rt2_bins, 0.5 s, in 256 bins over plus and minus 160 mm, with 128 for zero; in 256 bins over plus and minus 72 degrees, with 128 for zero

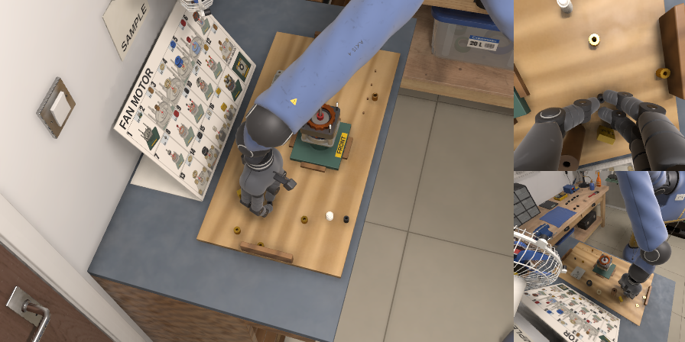R 711 -640 36, 0 0 -100, 87 49 0, 0, tips 0 -11 177, 15 15 179, -15 9 177. Base. Camera 863 11 1330, -11 -49 -87, -92 37 -10

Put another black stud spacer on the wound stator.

0 107 112 172 128 128 139 255 128 128 128 128 128 128 128 128 128 128 128 128
